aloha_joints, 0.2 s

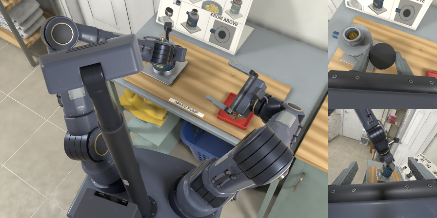R joints 19 -9 -7 132 69 79 25, 331 -141 362, 37 92 -7, 85 -31 42, 110. L joints 3 32 36 113 -96 49 -87, 537 81 206, 69 2 -72, 3 -100 0, 53. Torso joints 567. Camera -342 -284 1244, 50 26 -83, 35 -93 -8
[0.048, 0.565, 0.630, 1.967, -1.669, 0.851, -1.513, 0.48, 0.338, -0.152, -0.122, 2.305, 1.202, 1.382, 0.440, 1.00, 0.567]

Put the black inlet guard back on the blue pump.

[0.116, 0.553, 0.597, 1.901, -1.638, 0.804, -1.598, 0.39, 0.338, -0.152, -0.122, 2.305, 1.202, 1.381, 0.440, 1.00, 0.567]
